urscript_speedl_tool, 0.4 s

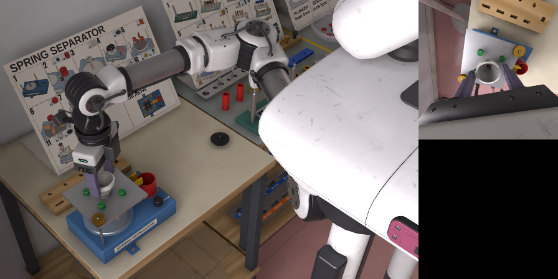R -221 823 794, 0 100 0, 27 0 96, 60. Base. Camera 989, 0 67 75, 100 0 0

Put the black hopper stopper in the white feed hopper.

speedl(in_tool([-0.023, 0.054, -0.066, 0.00, 0.00, 0.00]), a=5)
rq_move(180)
set_base([0.000, 0.000, 0.000])
